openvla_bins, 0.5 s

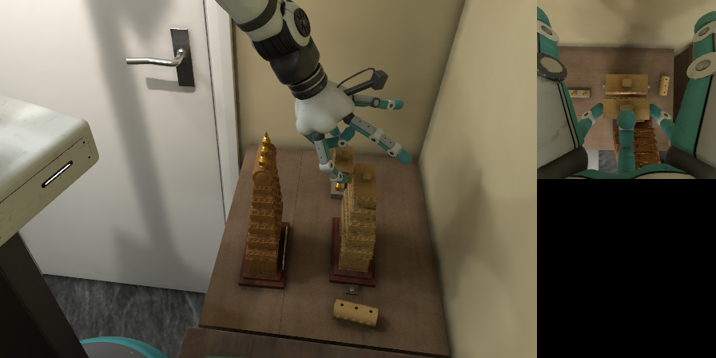R 140 -40 779, 49 68 54, -77 63 -10, 110, tips 0 -123 125, 111 -36 130, 25 38 148, 12 -17 93, -43 -14 148. Base. Camera 753, 0 -74 -67

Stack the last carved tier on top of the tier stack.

156 133 127 137 137 118 152 128 128 128 128 128 128 128 128 128 128 128 128 128 128 128 128 128 128
